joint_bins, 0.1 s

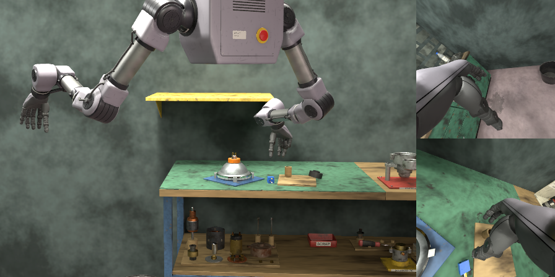R joints -12 31 94 1 -70 81, 367 -525 113, 2 13 -99, 33 -93 -12, 74, tips 15 3 125, 25 91 126, 5 91 125, -11 40 66, -27 37 59. L joints 23 24 88 24 -75 -1, 592 425 273, 0 0 -100, -100 0 0, 96, tips 15 12 123, 26 -105 124, 5 -106 125, -16 -106 122, -40 -102 103. Torso joints 685. Base. Camera -1390 1046 530, 81 -56 -15, -57 -82 0

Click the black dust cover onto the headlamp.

120 142 122 143 140 134 197 128 128 128 128 128 128 128 128 128 128 128 128 128 128 128 128 128 128 128 128 128 255 128 128 128 128 128 128 128 128 128 128 128 128 128 128 128 128 128 128 128
